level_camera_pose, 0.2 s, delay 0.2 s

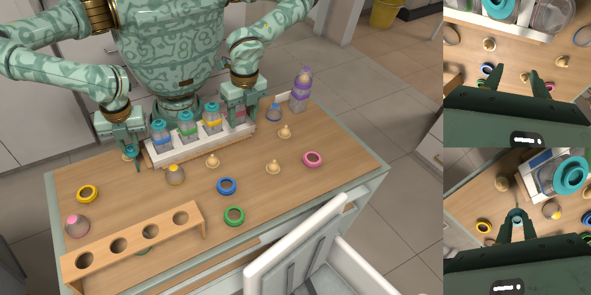R -243 602 522, 0 100 1, 98 0 21, 22. L 57 576 601, 2 100 -8, 89 1 45, 56. Base. Camera 725, 0 76 65, 100 0 0
R439650381500600501598500521022 L514644400502600492589501545056 B500500500

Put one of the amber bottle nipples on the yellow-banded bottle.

R439651381500600501598500521018 L534656385499600498589501545061
